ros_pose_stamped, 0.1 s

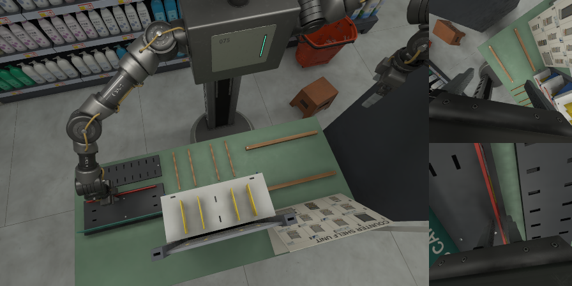R 413 -674 19, 0 0 -100, -100 1 0, 26. L 381 379 508, 0 0 -100, 71 -70 0, 110. Base. Camera 667 -220 1109, -35 8 -93, 23 97 -1
right_pose: {position: {x: 0.4131, y: -0.6740, z: 0.0193}, orientation: {x: -0.705, y: 0.709, z: 0.002, w: 0.001}}
right_gripper: {position: 0.0261}
left_pose: {position: {x: 0.3814, y: 0.3792, z: 0.5078}, orientation: {x: 0.923, y: 0.384, z: -0.001, w: 0.001}}
left_gripper: {position: 0.1100}
base: {forward: 0.0000, left: 0.0000, turn_left: 0.000}

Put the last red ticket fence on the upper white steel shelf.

right_pose: {position: {x: 0.4125, y: -0.6727, z: 0.0201}, orientation: {x: -0.705, y: 0.709, z: -0.004, w: -0.001}}
right_gripper: {position: 0.0001}
left_pose: {position: {x: 0.3810, y: 0.3797, z: 0.5077}, orientation: {x: 0.923, y: 0.384, z: -0.001, w: 0.001}}
base: {forward: 0.0000, left: -0.0001, turn_left: 0.000}
